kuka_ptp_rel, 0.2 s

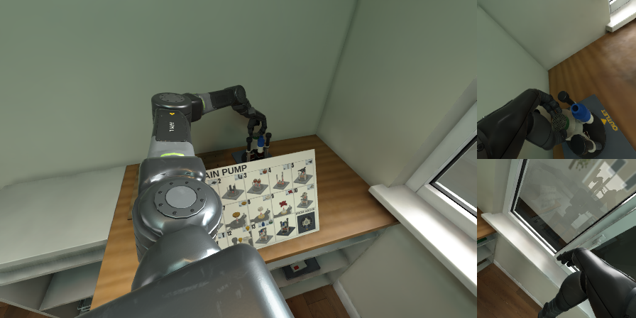R joints 107 49 -65 108 -100 103 -125, 442 -211 1308, 0 0 -100, 100 0 0, 96, tips 15 -12 123, 21 106 124, 4 106 125, -13 107 122, -28 104 102. L joints 76 85 -88 55 117 -48 -37, 410 708 1005, 0 0 -100, -100 -6 0, 30, tips 15 -23 125, 24 -69 125, 6 -67 126, -10 -41 66, -21 -39 59. Torso joints 385. Base. Head 65 41. Camera 27 79 1485, 32 69 -65, 91 -42 0

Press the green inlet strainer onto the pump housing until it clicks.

L: PTP_REL {A1 -0.05, A2 0.07, A3 -0.04, A4 0.23, A5 -0.05, A6 0.14, A7 0.14}
L: GRIP(12.6)
L: SET_thumb({thumb_x 1.0, thumb_y -12.9, thumb_z -3.1})
L: SET_index({index_x -0.1, index_y 6.5, index_z -1.1})
L: SET_middle({middle_x 0.0, middle_y 5.1, middle_z -1.7})
L: SET_ring({ring_x 0.0, ring_y 0.0, ring_z -3.1})
L: SET_little({little_x 0.2, little_y 0.1, little_z -2.4})
